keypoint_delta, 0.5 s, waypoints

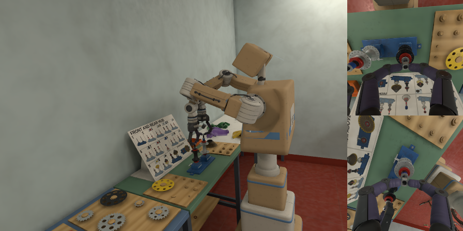R 154 438 1362, 0 100 0, 99 0 -14, 12, tips 0 -16 130, 0 13 130. L 81 457 1253, 0 100 0, -56 0 -83, 12, tips 0 15 129, 0 -13 130. Base. Camera 1426, -2 20 98, 99 11 0

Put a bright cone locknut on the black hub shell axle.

R500500500512499499488500502t500506497i500491495 L502501500505501508492501489t500495498i500509496 B500499499
